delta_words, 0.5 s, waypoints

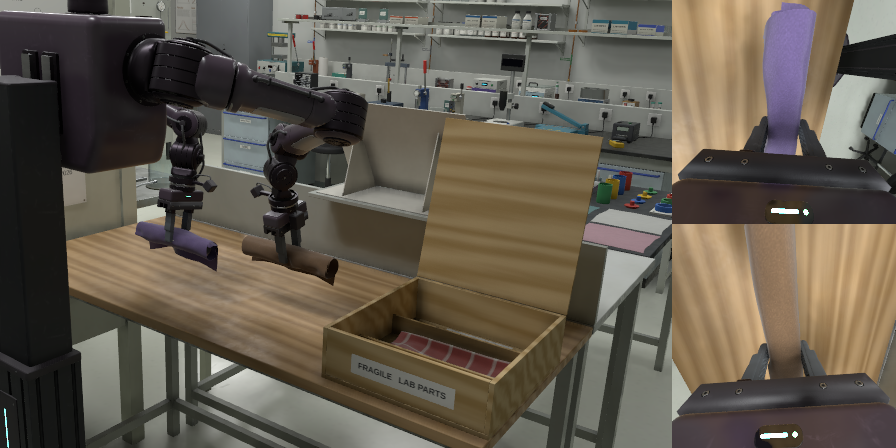R -87 547 1631, 12 98 16, 56 -20 80, 43. L -378 546 1725, -10 98 -14, -57 -17 -80, 41. Base. Camera 1544, 1 28 96, 100 -4 0

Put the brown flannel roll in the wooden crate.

R left 10 up 30 away 60 tipaway 0 close 4 L left 25 up 25 away 20 tipaway 0 close 4 B500500500
